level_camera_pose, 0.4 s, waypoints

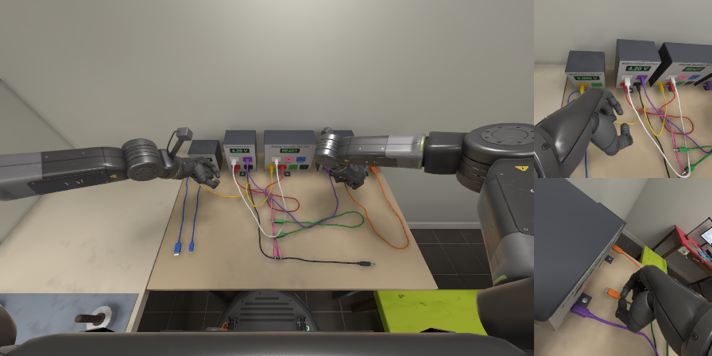R 281 554 410, 4 100 8, 100 -4 -1, 0, tips 17 37 106, 19 52 108, 7 45 62, -11 43 56, -22 41 51. L -146 472 354, 65 74 -16, 16 -34 -93, 9, tips 18 -30 107, 18 -64 108, 7 -44 75, -10 -40 66, -21 -39 59. Base. Head 0 50. Camera 1384, 0 79 61, 100 0 0
R570639353504600508600496499000t500500500i500500500m500500500r500500500l500500500 L463618338565574484516466407009t500500500i500500500m500500500r500500500l500500500 B500500500 E500500

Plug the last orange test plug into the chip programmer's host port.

R571639358505599510600494508000t501508497i502492495m500500501l501500501 L463618339565574484516466407009i500500501l501499499
